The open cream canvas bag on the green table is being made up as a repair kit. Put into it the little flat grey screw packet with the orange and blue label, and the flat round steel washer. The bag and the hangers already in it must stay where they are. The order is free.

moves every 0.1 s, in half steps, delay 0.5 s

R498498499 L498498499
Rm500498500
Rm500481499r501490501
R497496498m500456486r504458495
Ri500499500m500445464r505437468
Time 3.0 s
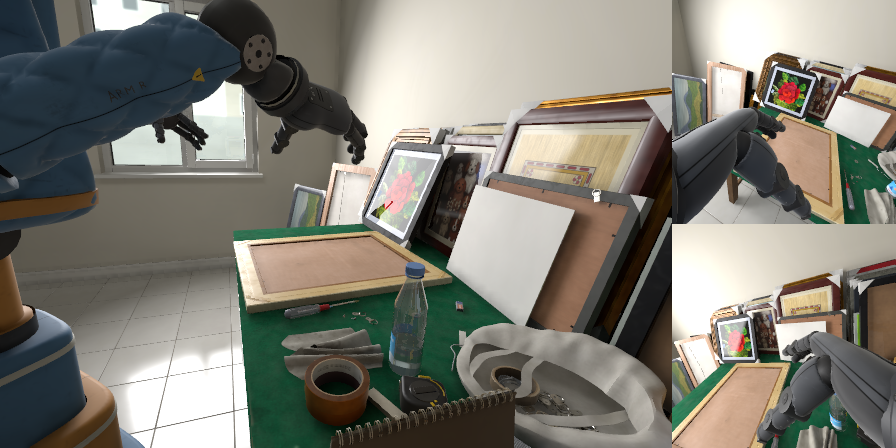C515 R492503382483561577595489530096t517487622i529606624m506607625r482607621e420507295 L401504467565567464449503414096t517513622i529394624m506393625r482393621e301518431

Rm500458457r504448448
Rm500481469r501476454
Rr500496476
Rm500498493r500500492
Ri500499501m500500495
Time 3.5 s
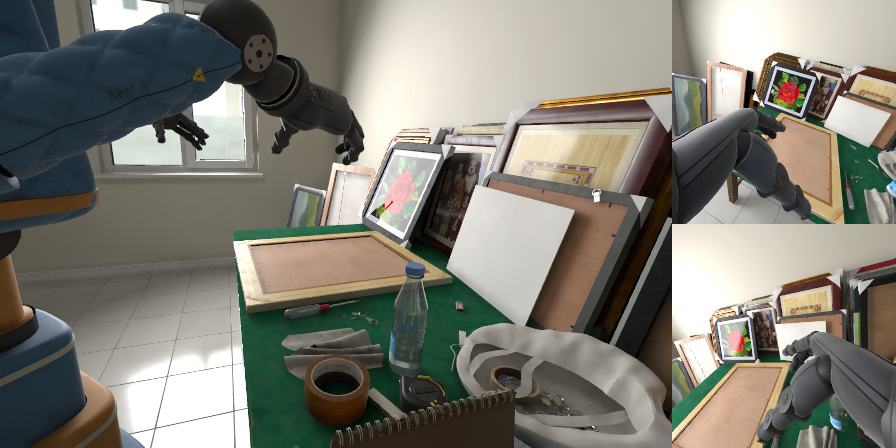C515 R493503382482561577595489530086t517487622i529606624m506574618r485579620e420507295 L401505467565567464449503414096t517513622i529394624m506393625r482393621e301518431

R511500509498502503500t500506502i499489502
R536506523491504508500t500511502i498483500
R559512535486508512500t500512502i499486499
R575516543482510517500t500511499i499490492 L498498499
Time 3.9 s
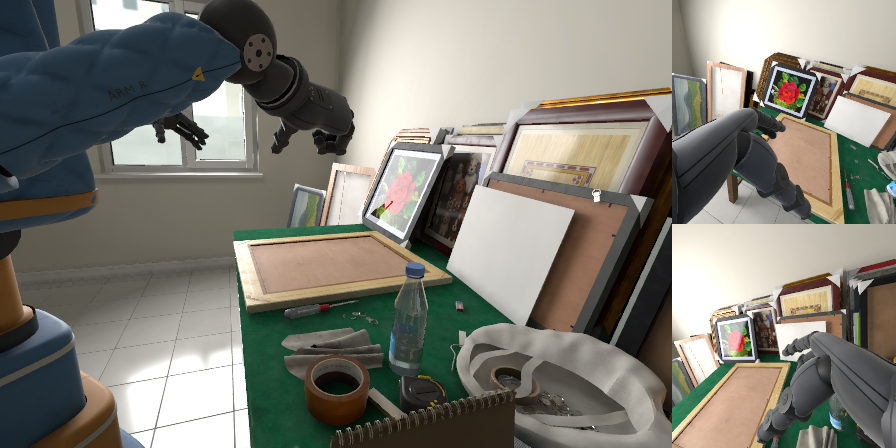C515 R493503382482561577595489530071t517487622i529605624m506544580r487540570e420507295 L401505467565567464449503414096t517513622i529394624m506393625r482393621e301518431

R583516549479512517500t500509494i499490486
R585516550479514517500t500510490i499490486
R586516552478516516500t500512485i499490491
R586516552477516513500t500511488i500497497
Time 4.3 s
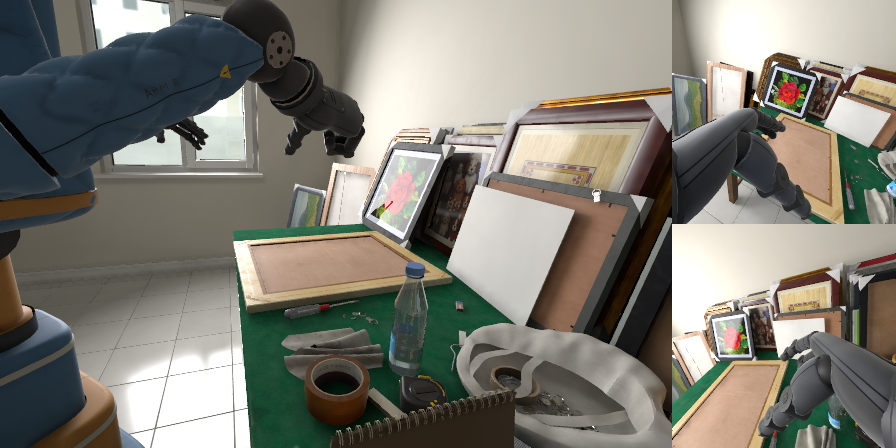C515 R496504384482563576595493529061t517492623i528594625m506544575r487540567e426507296 L401504467565567464449503414096t517513622i529394624m506393625r482393621e301518431

R586516552479518511500t500510493i500496500
R586514552480520510500t500501501i500496499
R586514552481520505500t501508499i499487496m500500497r500500498
R586514552480522503500t500502499i500499500m500499500r500501500
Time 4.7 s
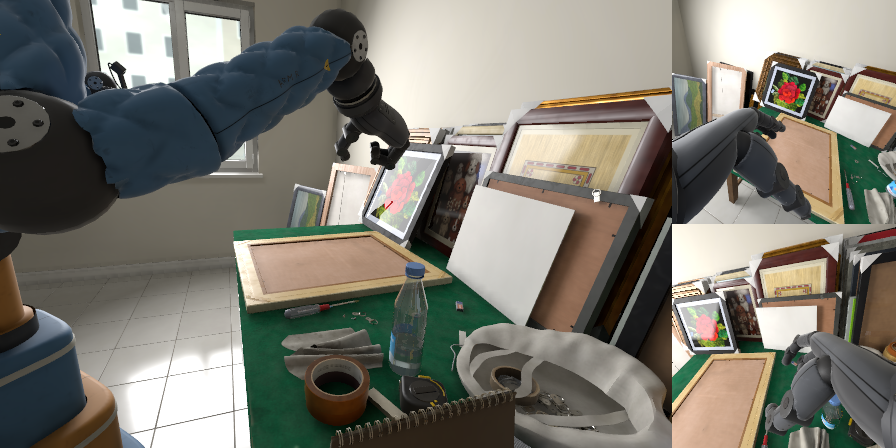C515 R517509396478571567597512519036t517509617i527577610m506544575r487540567e451506306 L401505467565567464449503414096t517513622i529394624m506393625r482393621e301518431

R586516552480524500500t501508497i500495499m500500499r500500499
R586516552482526497500t499500499i500505502m500500502r500500501
R584518552483528492500
R579524551484528488500t499497501m500500501
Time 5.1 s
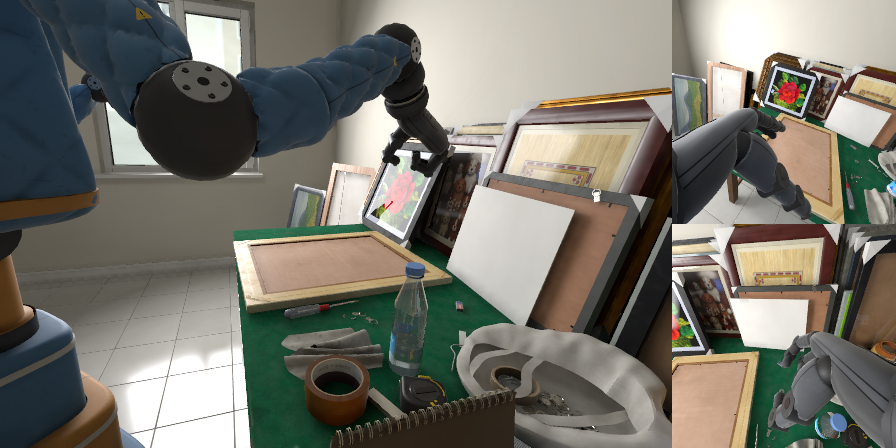C515 R535513406479579558597522505023t517519608i526572609m506544575r487540567e472498321 L401505467565567464449503414096t517513622i529394624m506393625r482393621e301518431

R564530545488528486500
R547534534492524484500
R527534524495518484500
R511534516495514486500
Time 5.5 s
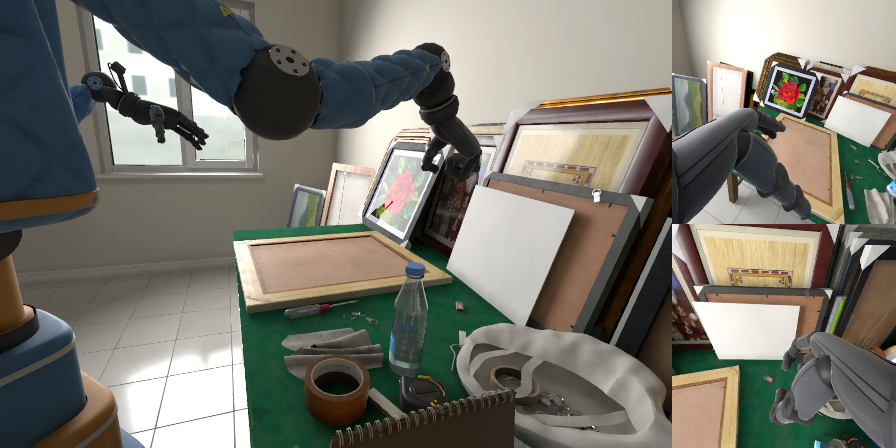C515 R559518418489587548596522481016t517524607i526568608m506544574r487540566e484489342 L401505467565567464449503414096t517513622i529394624m506393625r482393621e301519431

R501526508497510490500
hold
R494498501
hold
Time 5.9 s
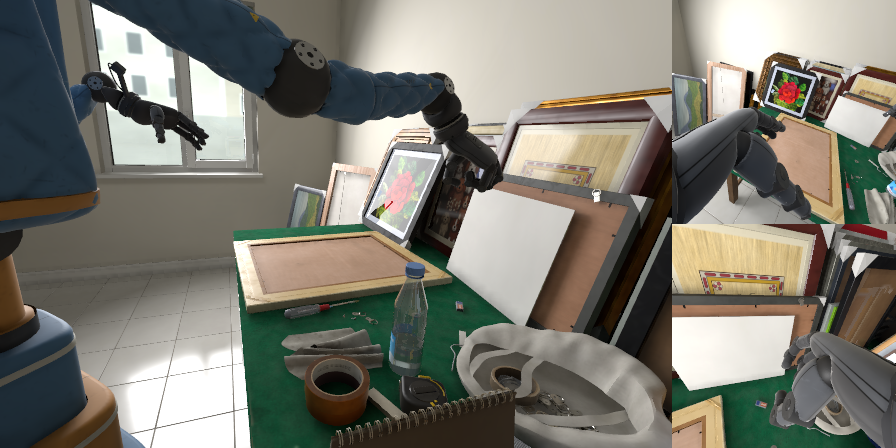C515 R574525425506591541591511461019t517522608i526571609m506544575r487540567e486482364 L401505467565567464449503414096t517513622i529394624m506393625r482393621e301519431

hold
hold
hold
R493494499
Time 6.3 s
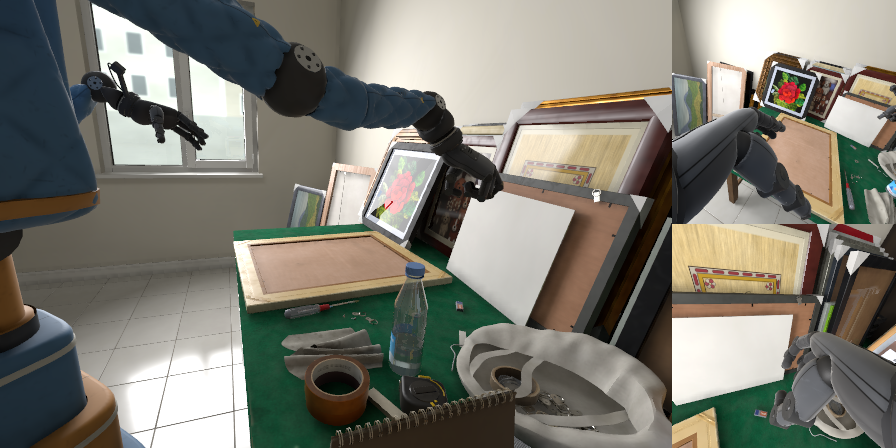C515 R575530427514591538589506455019t517521608i526571609m506544575r487540567e484482370 L401505467565567464449503414096t517513622i529394624m506393625r482393621e301519431

R491492498
hold
R497496498
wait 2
R496500499 L496500499
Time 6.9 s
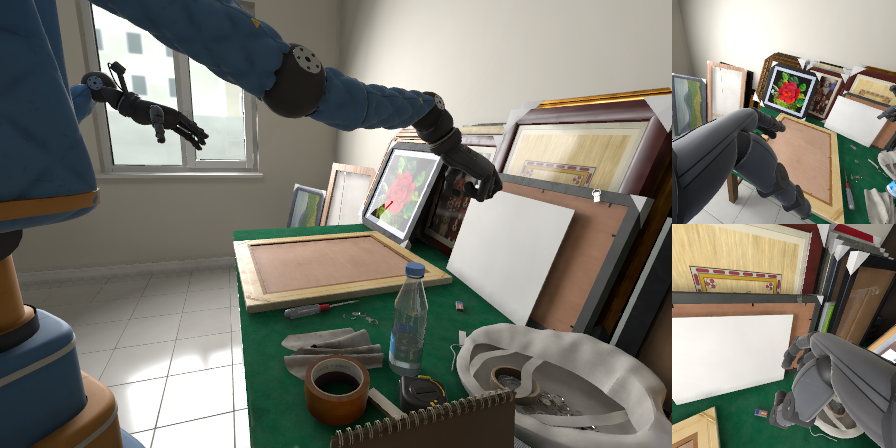C515 R575530427514591538589506455019t517521608i526571609m506544575r487540567e484482369 L401505467565567464449503414096t517513622i529394624m506393625r482393621e301519431

R497506498e498510506 L496508499e499510504
R497516498e497524508 L498520499e499522507
R496528499e497536508 L498528499e501530506
R497534500e497540508 L497534500e499536504
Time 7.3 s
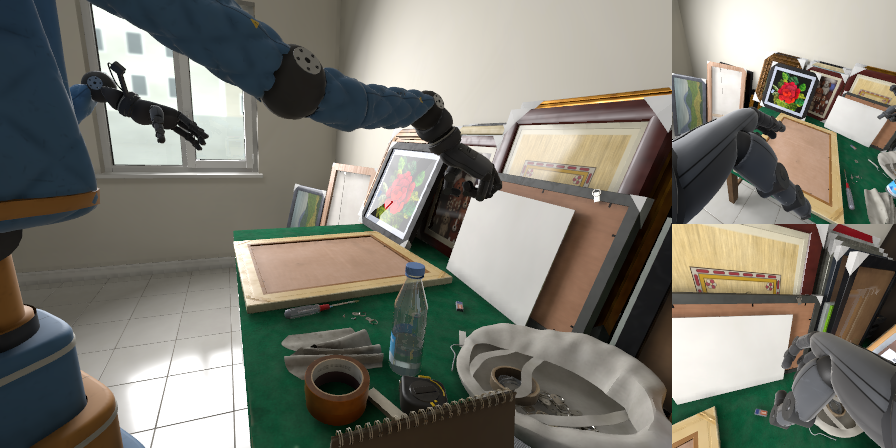C515 R575530427514591539589506455019t517521608i526571609m506544575r487540567e484482369 L401504467565567464449503414096t517513622i529394624m506393625r482393621e301519431

R496542499e495544509 L496544499e496540502
R496546499e495546509 L497548498e496540499
R497540498e498544509 L497544498e499540502
R497536498e501542506 L497538500e501540506
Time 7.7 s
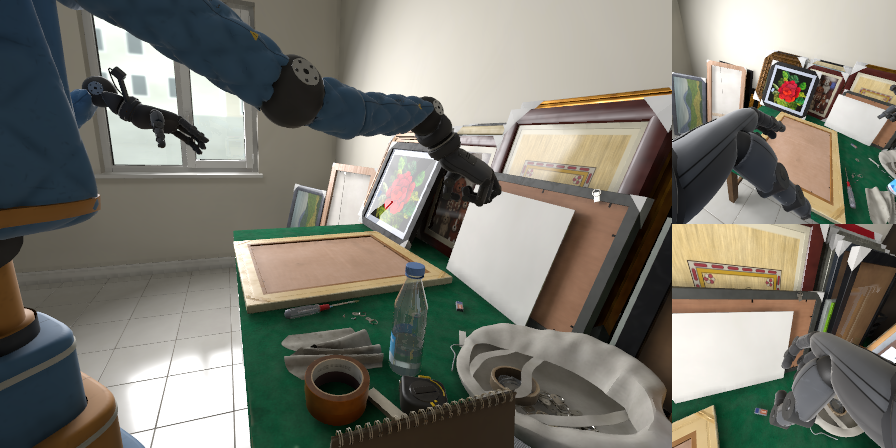C515 R575533427514591539589506455019t517521608i526571609m506544575r487540567e484485369 L401508466565567464449503414096t517513622i529394624m506393625r482393621e301521431

R496534499e501542506 L497536500e501540506
R497534498e501542506 L497534500e502538507
R496536499e501542506 L497536498e501538506
R496534499e501542506 L497536498e501540506
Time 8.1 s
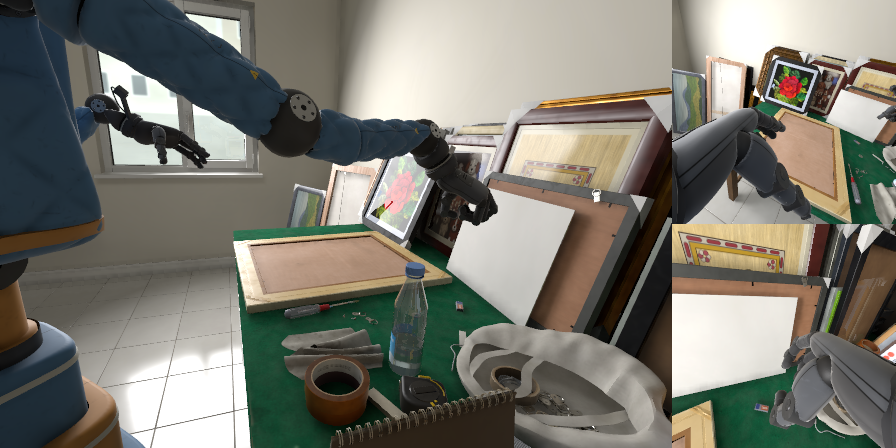C515 R575544427513591538589506455019t517521608i526571609m506544575r487540567e483496371 L401519466565567464449503414096t517513622i529394623m506393625r482393621e300530431

R497536498e501544506 L498538499e502540504
R497536498e501544506 L497536500e502540504
R497532500500500500500e501542506 L497534498e501540506
R497534500e501544506 L497536498e501540506
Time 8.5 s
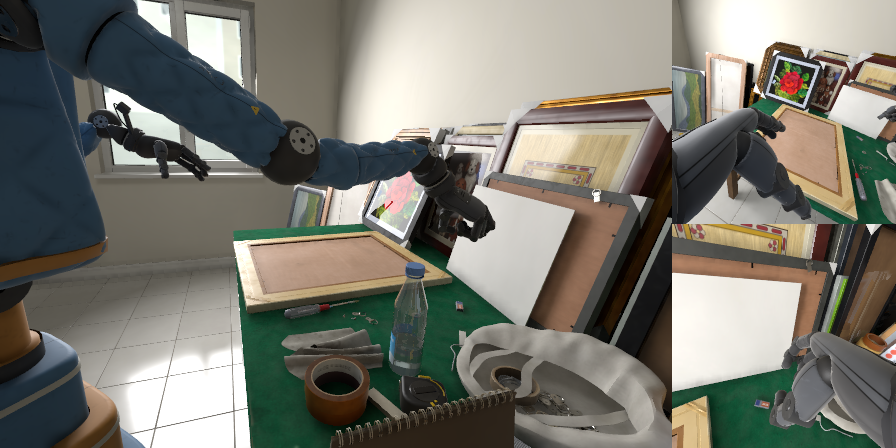C515 R575553427514591538589506455019t517521608i526571609m506544575r487540567e483506371 L401527467565567464449503414096t517513622i529394623m506393625r482393621e299538432

R496534499e501546506 L497536500e502540507
R497536498e499546504 L497538500e504540505
R497536498e501546506 L497538498e502540504
R497536498e501546506 L497538498e501540506
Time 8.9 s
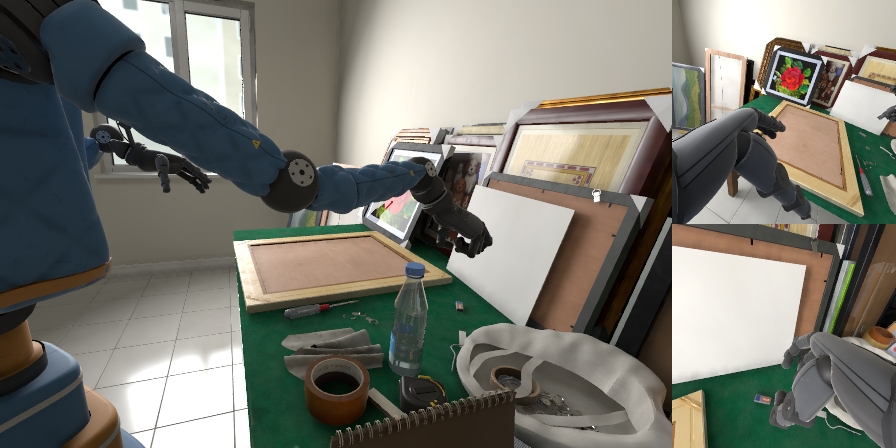C515 R575562427513591538589506455019t517521608i526571609m506544575r487540567e483516371 L401536467565567464449503414096t517513622i529394623m506393625r482393621e299547432

R498534499e501546506 L498536499e502540507
R497534500e501546506 L498536499e502542507
R496534499e501548506 L498536499e502542507
R497534498e499548507 L496538499e501542506
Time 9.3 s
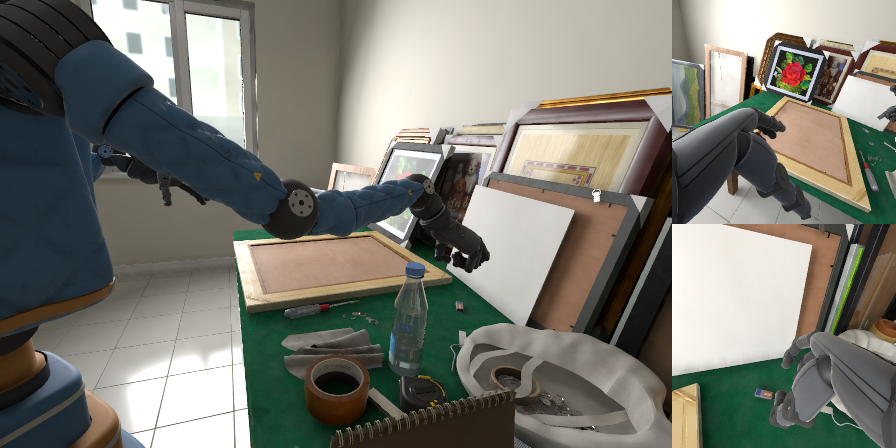C515 R575571427513591538589506455019t517521608i526571609m506544575r487540567e483527371 L401545467565567464449503414096t517513622i529394623m506393625r482393621e299556433

R497534498e499548507 L496536499e501542506
R498530499e499548507 L496532499e504540508
R498524499e499548507 L498526499e506540512
R496514499e498536509 L498516499e506530512
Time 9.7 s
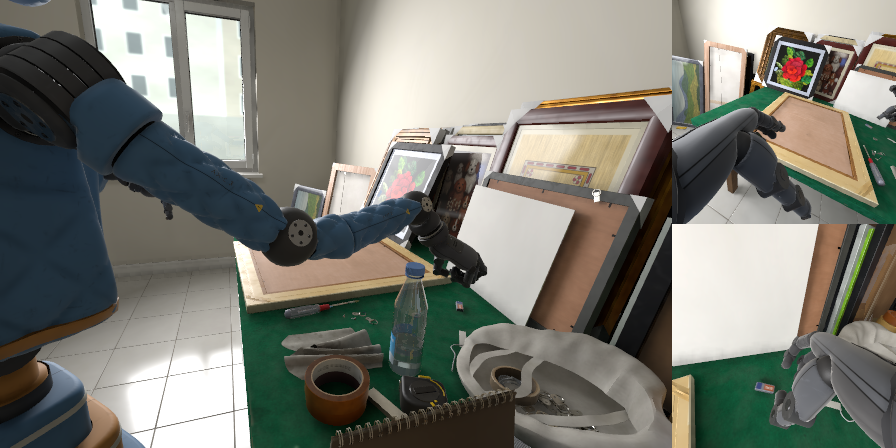C515 R574579427513591538589506455019t517521608i526571609m506544575r487540567e483538371 L401554467565567464449503414096t517513622i529394623m506393625r482393621e299566434

R496504499e497518510 Le502514507
hold
hold
hold
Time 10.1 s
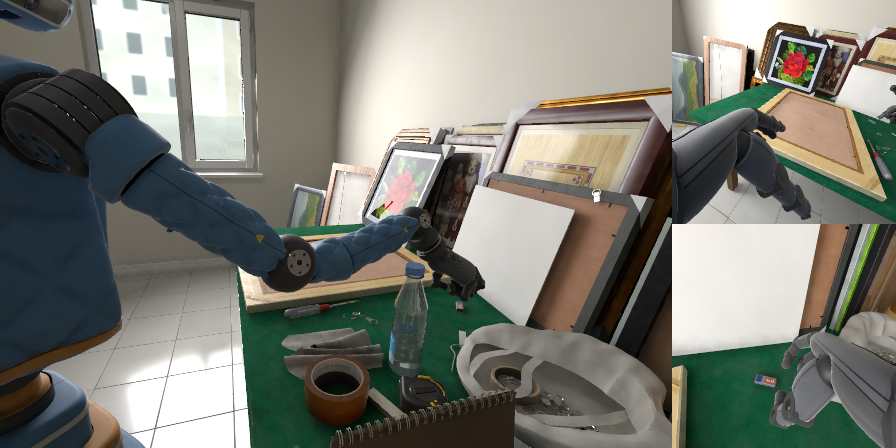C515 R575587427513591538589506455019t517521608i526571609m506544575r487540567e482549372 L401562467565567464449503414096t517513622i529394624m506393625r482393621e299575435

hold
R502498501
R514506511500502500500
R528516519501504498500
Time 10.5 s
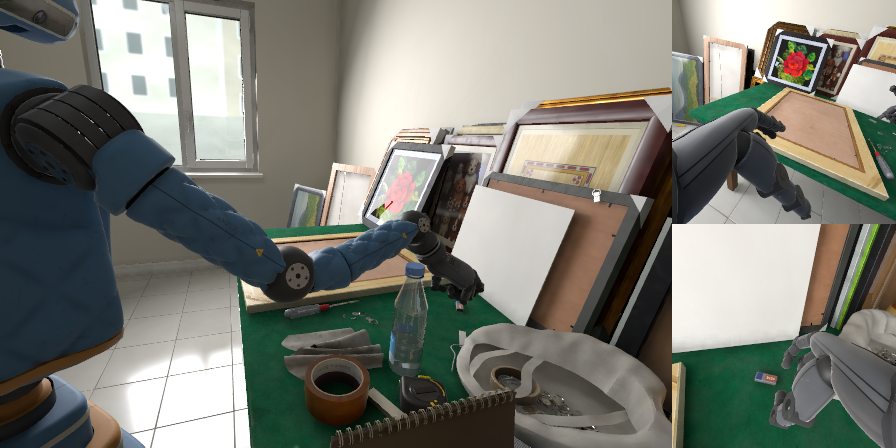C515 R574589427513591538589506455019t517521608i526571609m506544575r487540567e482555373 L401563467565567464449503414096t517513622i529394623m506393625r482393621e300579436

R527528521501504498500
R519534515
R508532509
R500528503
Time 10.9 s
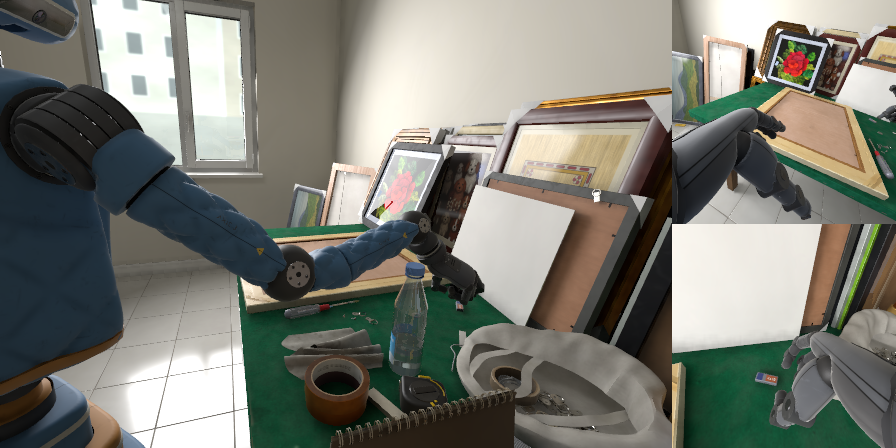C515 R575589427513591538589506455019t517521608i526571609m506544575r487540567e482554374 L401563467565567464449503414096t517513622i529394623m506393625r482393621e300579436

R497520498
R496510499
R496502499
hold
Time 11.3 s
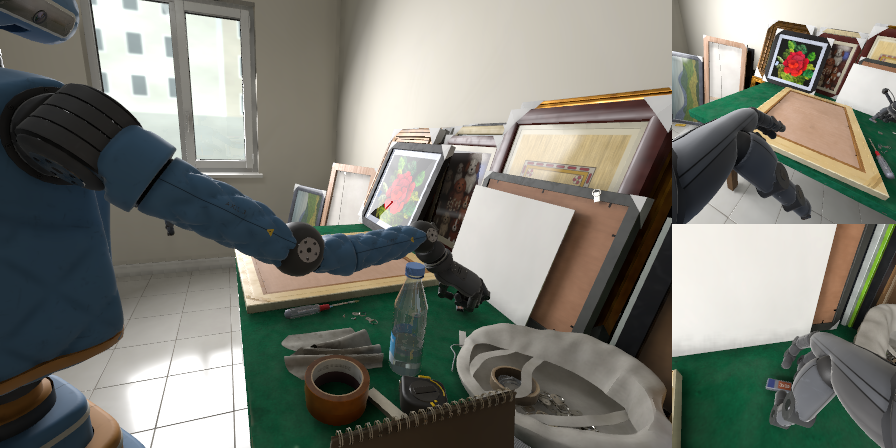C515 R581596431514591538588506453019t517521608i526571609m506544575r487540567e485546381 L401563467565567464449503414096t517513622i529394624m506393625r482393621e300579436

hold
R497502498
R497506498t501500501
hold
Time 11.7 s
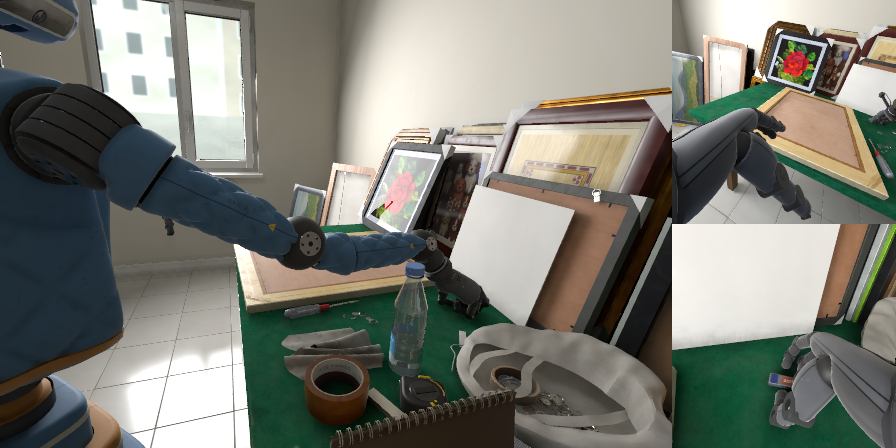C515 R581600432515591539588506453019t517522607i526571609m506544575r487540567e486544383 L401563467565567464449503414096t517513622i529394623m506393625r482393621e300579436

hold
Rt500502501i500498501
Rt500504501i500496501
Ri500495500
R494506498t499504500i499495500
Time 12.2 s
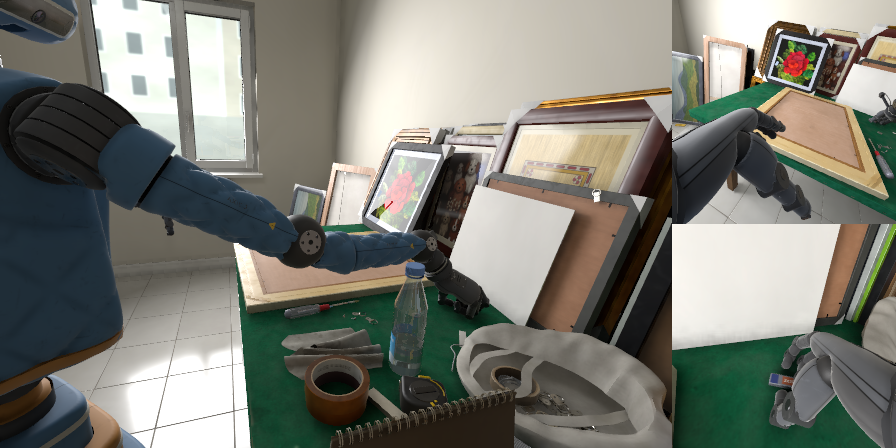C515 R582601432515591539588506453019t517522607i526571609m506544575r487540567e486544384 L401563467565567464449503414096t517513622i529394623m506393625r482393621e300579436

Ri499495500
Ri499495500
Rt499503501i499495500
Rt499504501i499495500
Rt499504501i499495500
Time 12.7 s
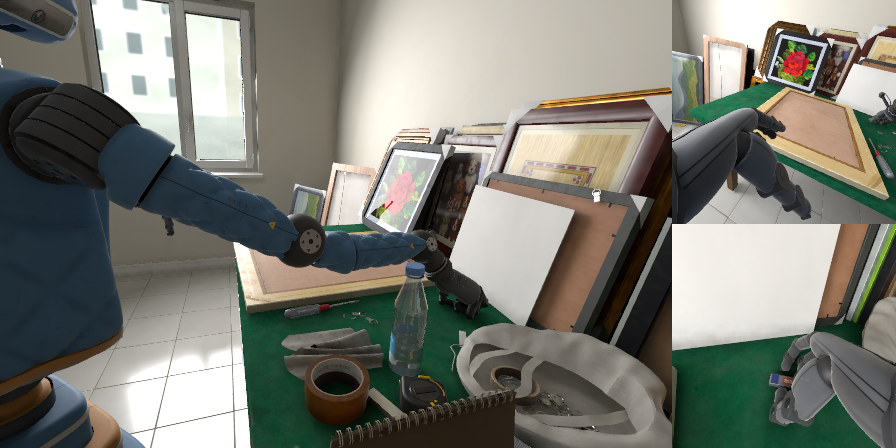C515 R582601432515591539588506453015t518524607i526566609m506544575r487540567e486544384 L401563467565567464449503414096t517513622i529394623m506393625r482393621e300579436

Rt499504501i499495500
Rt500504501i500497500
Rt500502500i500498499m500500499
Rt500504499i500496497m500500497r500500497
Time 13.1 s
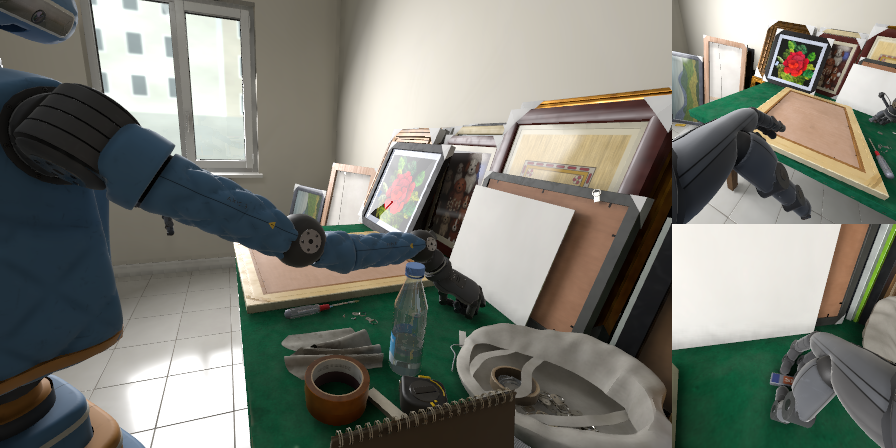C515 R581601432515591539588506453009t518526607i525560609m506544575r487540567e486544384 L401563467565567464449503414096t517513622i529394624m506393625r482393621e300579436

Rt500507498i499493495
R496504495t500506498m500500497r500500497
R496496495t500507498i500491496m500500497r500500497
R496488495m500500497r500500497
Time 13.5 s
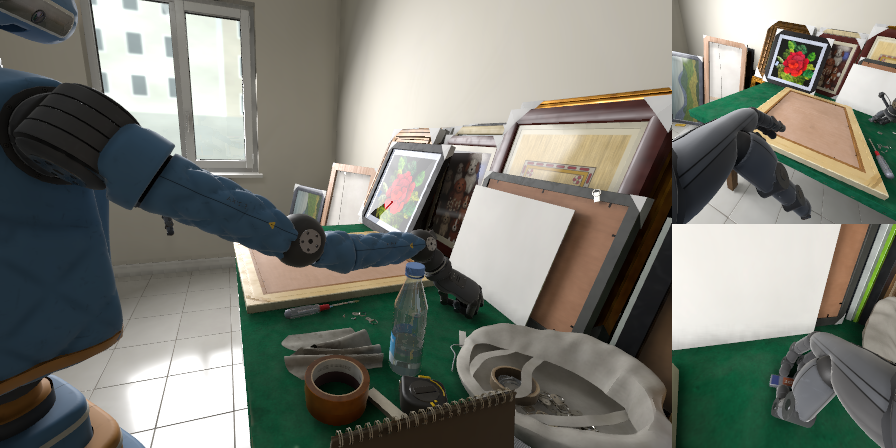C515 R581600432515591539588506453005t518529607i525557610m506544575r487540567e486544384 L401563467565567464449503414096t517513622i529394623m506393625r482393621e300579436

R496480495m500500497r500500497
R495474496t500505498i499494496m500500497r500500497
R496468499t501503499i500496497m500500497
R496468499m500500497r500501498
R497478498
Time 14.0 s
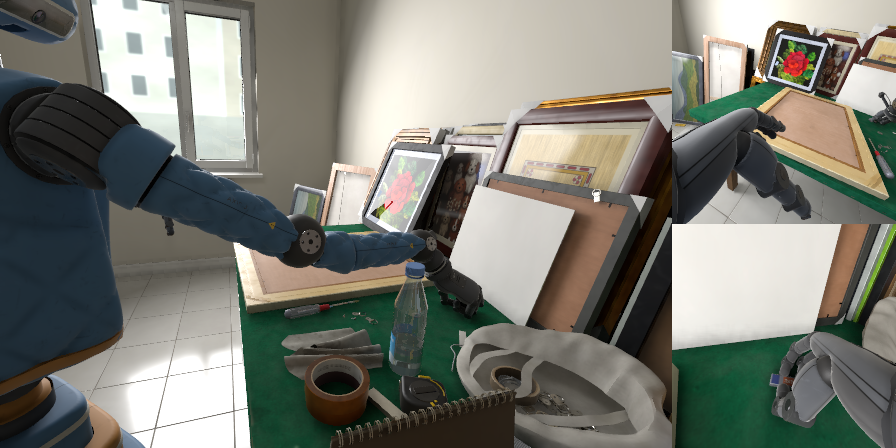C515 R581600432515591539588506453004t518530607i525557609m506544571r487540563e486544384 L401564467565567464449503414096t517513622i529394623m506393625r482393621e300579436

Rr500502499
hold
hold
R498464493500502490500
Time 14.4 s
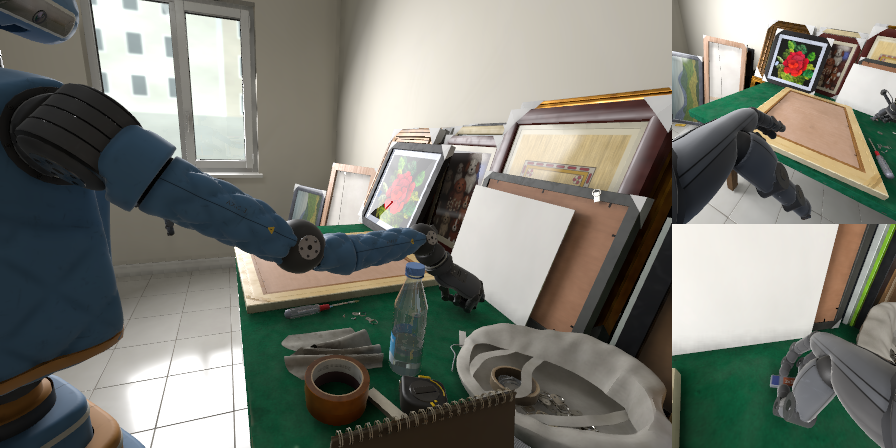C515 R581596432515591538588506453004t517530607i525557610m506544567r487540559e485546382 L401563467565567464449503414096t517513622i529394623m506393625r482393621e300579436

R498432483499502479500
R496416469500502474500 L497498498
R496412459501500473500t501504498i500494497
R498414448501500473500t501505498m500501499r500500499
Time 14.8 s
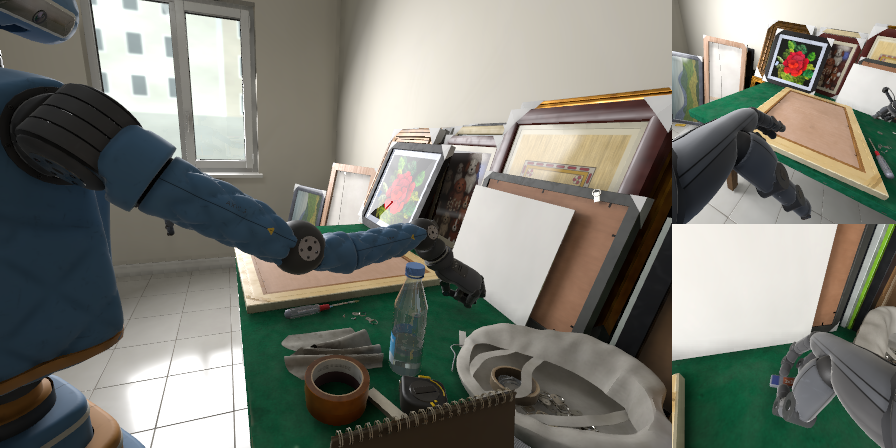C515 R581594432515591538588506453004t517530608i525557609m506544565r487542558e485546382 L401563467565567464449503414096t517513622i529394624m506393625r482393621e300579436

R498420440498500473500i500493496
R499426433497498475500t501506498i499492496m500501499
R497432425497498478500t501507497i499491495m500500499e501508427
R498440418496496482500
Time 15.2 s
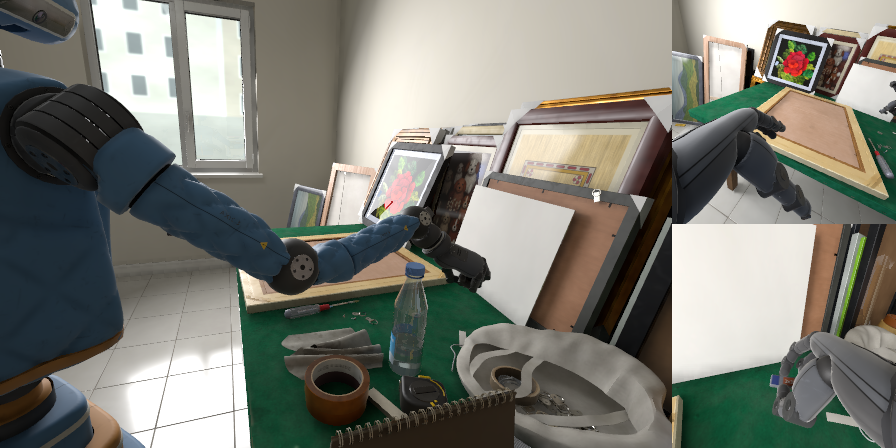C515 R582580427529588538587492452004t517530607i525557609m506544565r487542558e483552375 L401564466565567464449503414096t517513622i529394623m506393625r482393621e300579436

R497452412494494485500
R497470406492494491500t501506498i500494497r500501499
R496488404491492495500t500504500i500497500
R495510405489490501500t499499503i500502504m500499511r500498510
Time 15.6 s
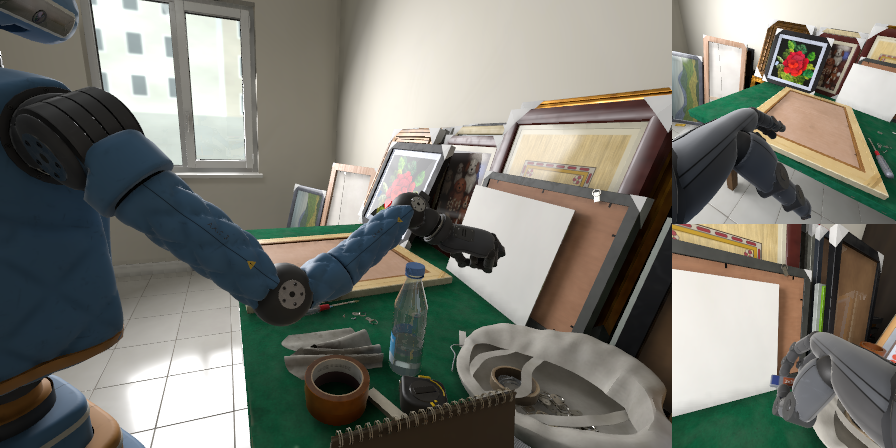C515 R582563413546581537584474453005t517530607i525556609m506545564r487542557e482557361 L401564466565567464449503414096t517513622i529394624m506393625r482393621e300579436

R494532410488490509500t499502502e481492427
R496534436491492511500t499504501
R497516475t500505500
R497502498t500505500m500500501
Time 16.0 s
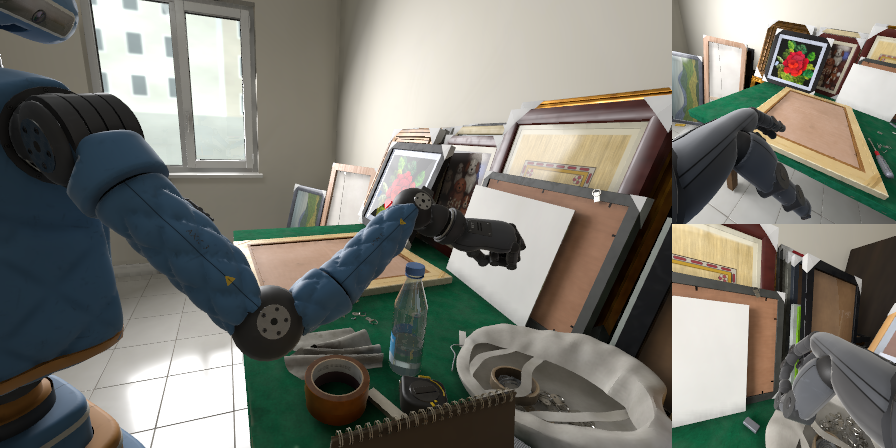C515 R582555396552578535583464457000t518536605i524549605m506545564r486543557e480558343 L401564466565567464449503414096t517513622i529394623m506393625r482393621e300579436

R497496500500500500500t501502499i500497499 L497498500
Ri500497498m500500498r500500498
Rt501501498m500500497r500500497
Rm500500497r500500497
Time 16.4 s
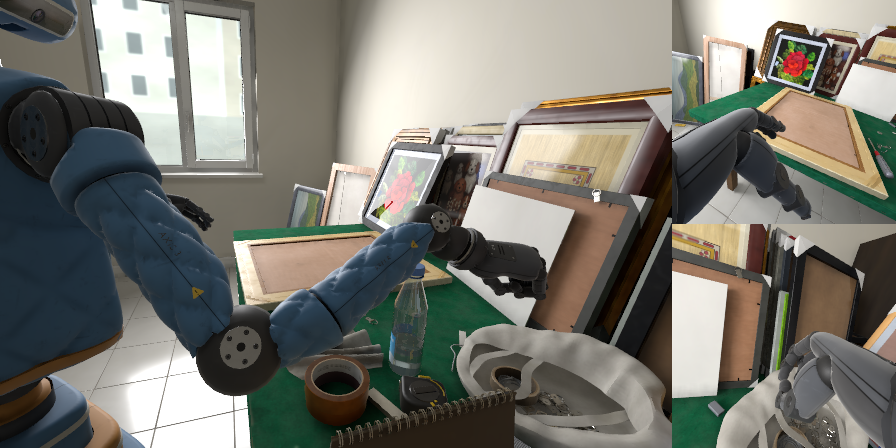C515 R581561377545583533588466467000t517538608i524551609m506544574r487541566e476557328 L401563466565567464449503414096t517513622i529394624m506393625r482393621e299579436

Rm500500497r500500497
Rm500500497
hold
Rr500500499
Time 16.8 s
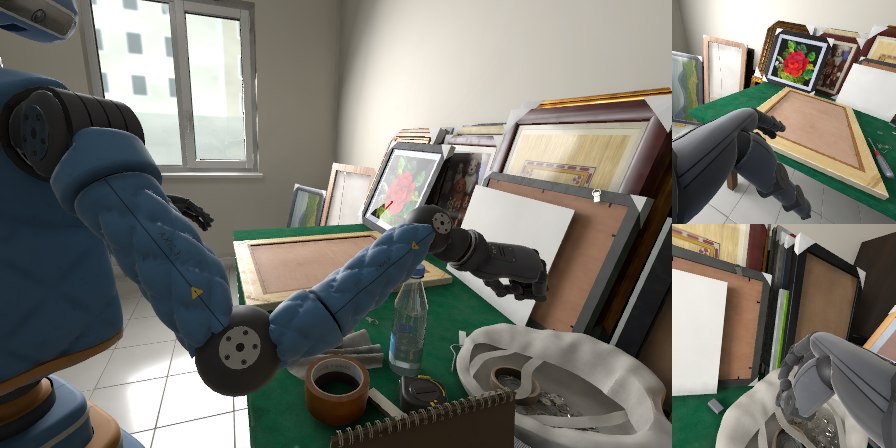C515 R581561377545583533588466467000t517539608i524550609m506544574r487541566e476557328 L401564466565567464449503414096t517513622i529394623m506393625r482393621e300579436

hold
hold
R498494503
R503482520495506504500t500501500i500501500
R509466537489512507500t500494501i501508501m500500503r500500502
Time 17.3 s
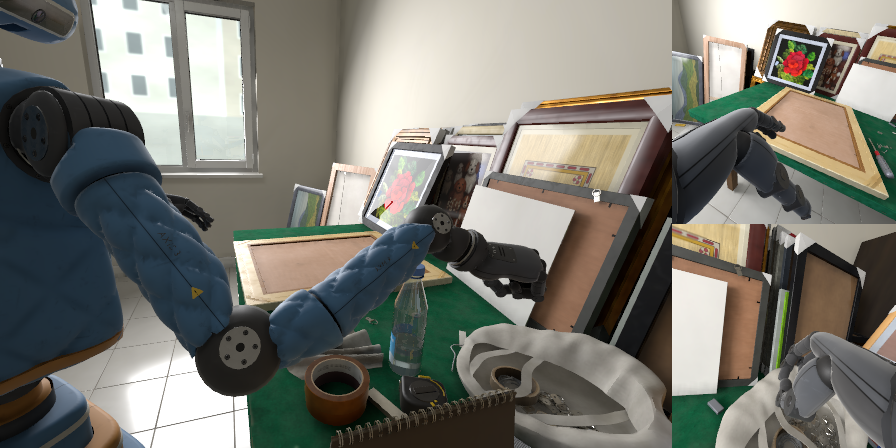C515 R581561377545583533588466467000t517539607i524550608m506544570r487541562e476557328 L401564466565567464449503414096t517513622i529394624m506393625r482393621e300579436

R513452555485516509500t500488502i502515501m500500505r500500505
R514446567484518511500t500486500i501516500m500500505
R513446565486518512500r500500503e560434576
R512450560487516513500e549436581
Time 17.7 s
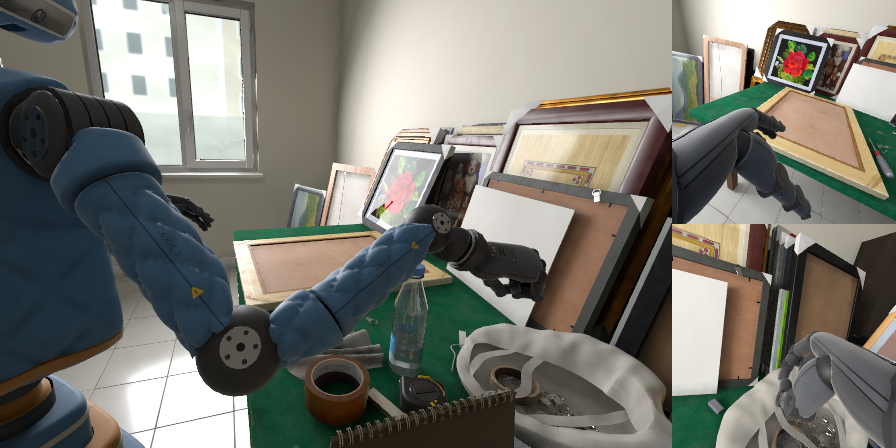C515 R581561377545583533588466467000t517539607i524550608m506544569r487541562e476557328 L401563466565567464449503414096t517513622i529394623m506393625r482393621e300579436

R510452559489512514500
R508454565491510515500
R509456567492508517500
R508458565494504518500
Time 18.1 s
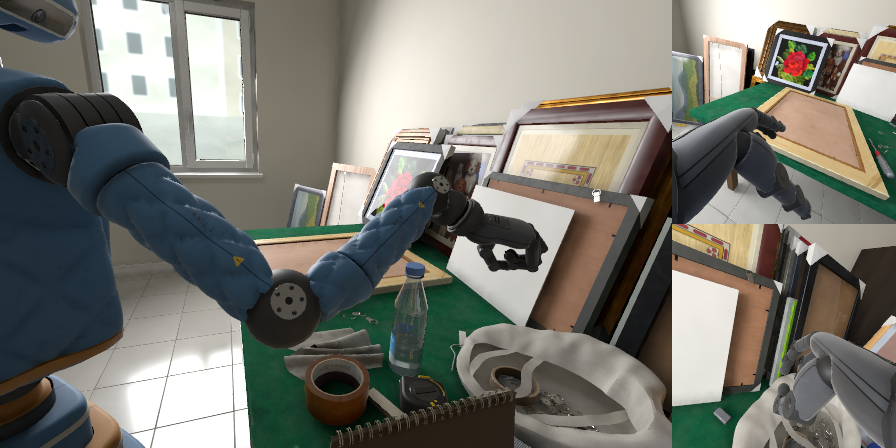C515 R584552389542589519586468460008t517529608i525563609m506544574r487540566e488548341 L401564467565567464449503414096t517513622i529394623m506393625r482393621e299579436

R505460559495502519500
R502466547498500516500
R499476534500498513500
R498486519
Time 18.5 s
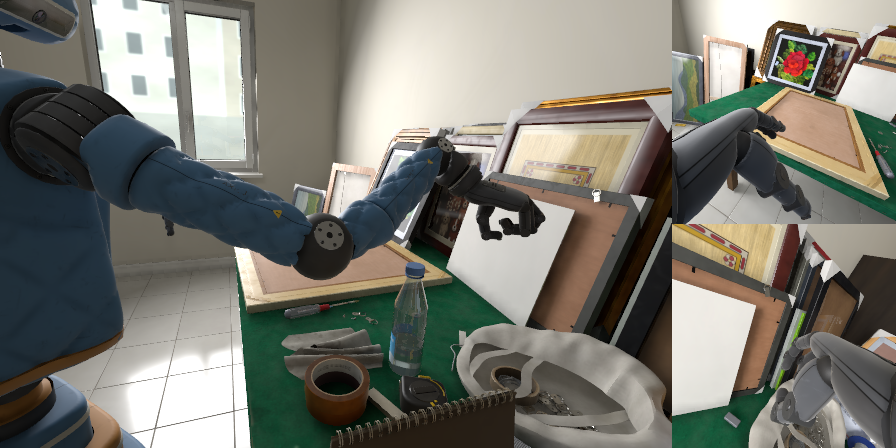C515 R587543402532595506585474453015t517524607i526568609m506544575r487541566e496535361 L401564467565567464449503414096t517513622i529394623m506393625r482393621e300579436

hold
hold
hold
R497498498 L498500499
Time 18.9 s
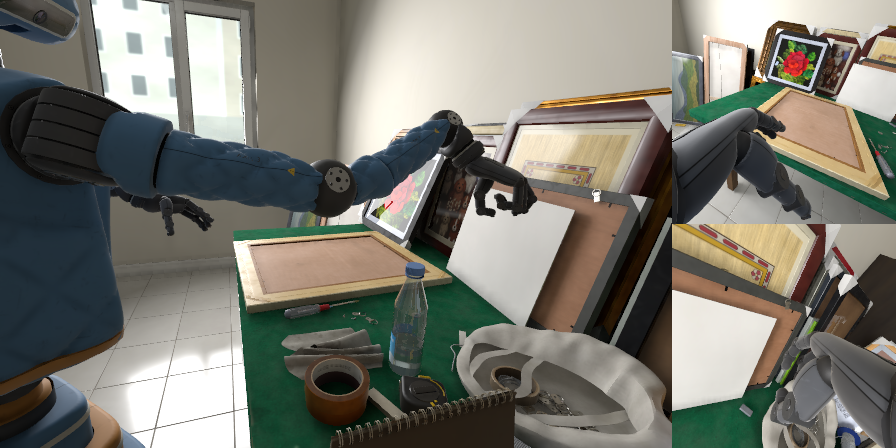C515 R589536414518598502587485452015t517524607i526568609m506544575r487541566e497518381 L401564467565567464449503414096t517513622i529394623m506393625r482393621e300579436

R496506499e499504507 L498508499e500506503
R496520499e500522510 L498520499e501520506
R497532500499500502500e503542510 L497532500e502534507
R497540500e505556509 L497540500e502544507
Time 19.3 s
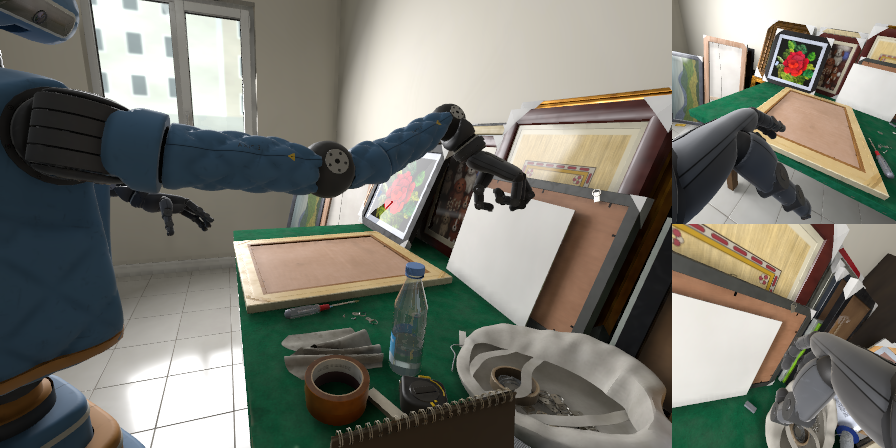C515 R589535417515599502587488453015t517524607i526568609m506544575r487541566e496513385 L401564466565567464449503414096t517513622i529394623m506393625r482393621e299579436

R496546499e505566506 L497548500500500500500e500546503
R497548498e504566505 L497550500e499544502
R497546498e505560506 L498546499e500544503
R497540498e505556506 L498540499e504544505
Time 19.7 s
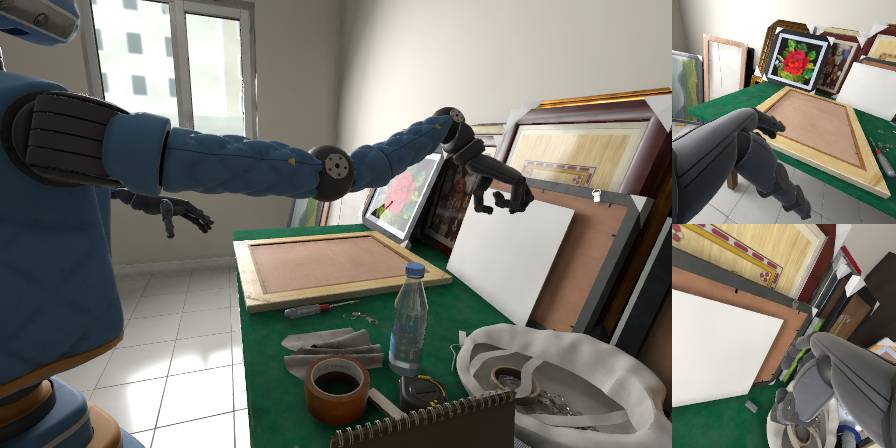C515 R589538417515599502587488453015t517524607i526568609m506544575r487541566e497516386 L401566466565567464449503414096t517513622i529394623m506393625r482393621e299581436

R497538498e505554506 L498538499498500499500e504544505
R496536499498500499500e507554508 L498538499e502542507
R496536499e505554509 L498538499e502542507
R496536499e505552509 L498536499e505542506
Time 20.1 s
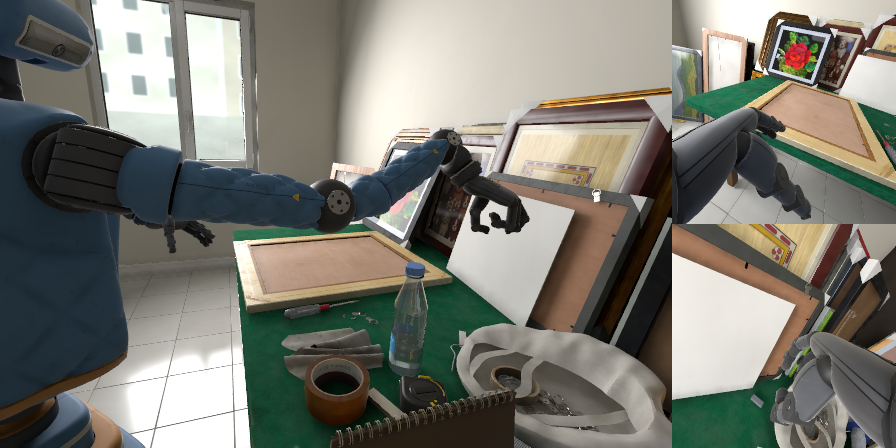C515 R589549418514599502587488453015t517524607i526568609m506544575r487541566e498530387 L401577467564567463449502414096t517513622i529394623m506393625r482393621e299591436

R496534499e505550509 L498534499e505542506
R497532498e505550509 L496534499e505542506
R497534498e505552509 L496536499e504544505
R497534498e505554509 L498538499e505544506
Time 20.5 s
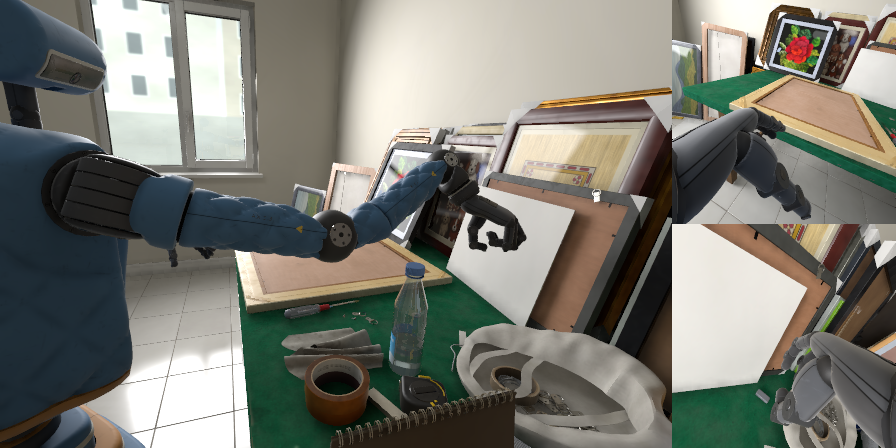C515 R589559418514599501587488453015t517524607i526568609m506544575r487541566e499543387 L401587467565567463449502414096t517513622i529394623m506393625r482393621e299601437

R497534498e506554512 L500536497e505544506
R497526498e505550514 L497528498e508544509
R495516496503500500500e505540514 L498520499e511538511
Re501520511 Le508520509
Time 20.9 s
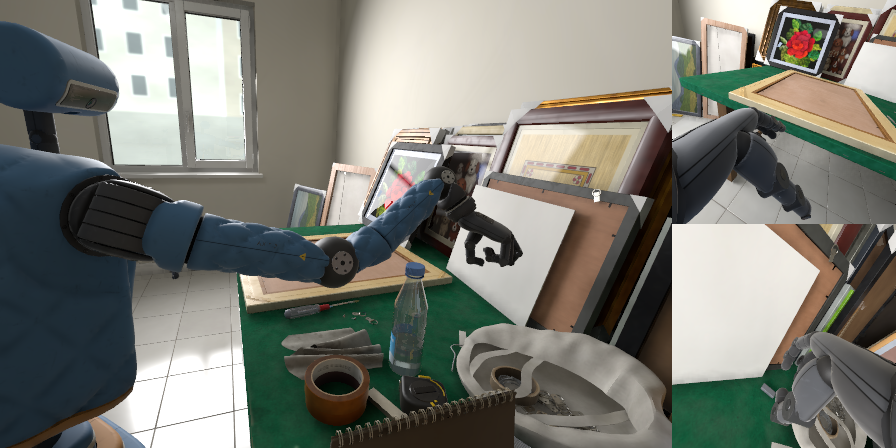C515 R589567417515599501587488453015t517524607i526568609m506544575r487541566e501556388 L401595467565567463449502414096t517513622i529394623m506393625r482393621e299611438

L498500499
R497494498
hold
hold
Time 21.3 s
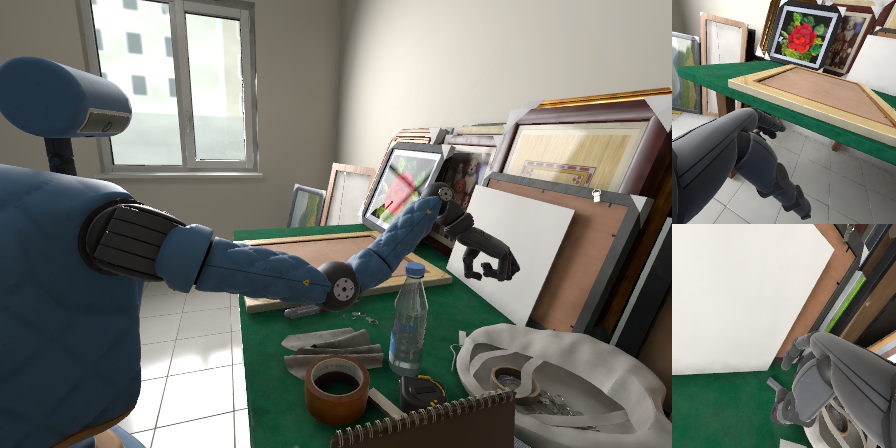C515 R589575417515599501587488453015t517524607i526568609m506544575r487541566e502568390 L401604467565567463449502414096t517513622i529394624m506393625r482393621e300621438

hold
hold
hold
hold
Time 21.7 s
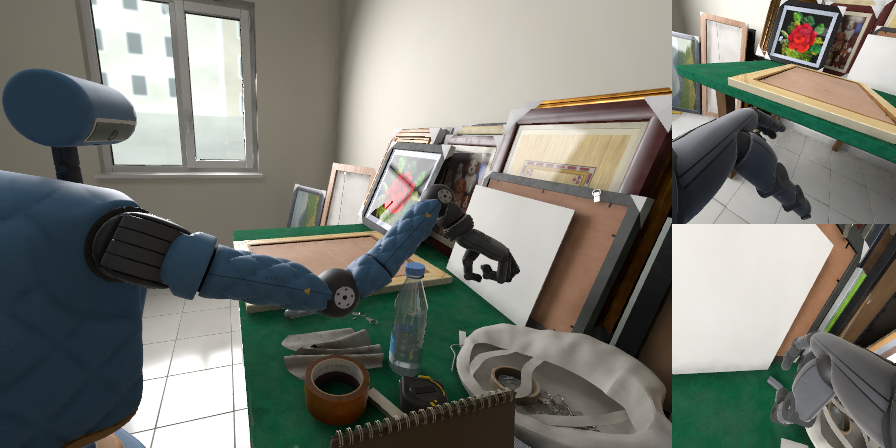C515 R589576417515599503587488453015t517524607i526568609m506544575r487541566e502571391 L401605467565567463449502414096t517513622i529394624m506393625r482393621e301623439

hold
hold
hold
hold
